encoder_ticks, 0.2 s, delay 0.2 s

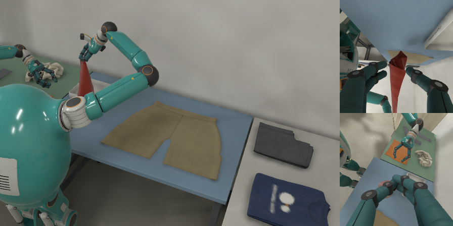R joints 104 74 -61 106 -53 71 -140, 422 -81 1212, 8 62 -78, 92 25 29, 0, tips 0 -5 146, 12 0 146, -12 5 149. L joints 74 69 -67 91 -35 65 10, 455 130 1001, -18 -82 -54, 98 -19 -4, 40, tips 0 29 145, 12 -28 147, -12 -28 147. Torso joints 478. Base. Camera -1027 -789 2093, 79 14 -60, 23 -97 9
3236,2885,1359,3256,1449,2852,460,0,0,-5,146,12,0,146,-12,5,149,2886,2832,1285,3083,1653,2782,2162,40,0,29,145,12,-28,147,-12,-28,147,478,0,0,2048

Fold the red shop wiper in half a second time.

3223,2879,1363,3228,1496,2889,354,0,0,11,138,12,-9,142,-12,-10,141,2895,2782,1290,3028,1665,2832,2130,40,0,29,145,12,-28,147,-12,-29,146,478,0,0,2048
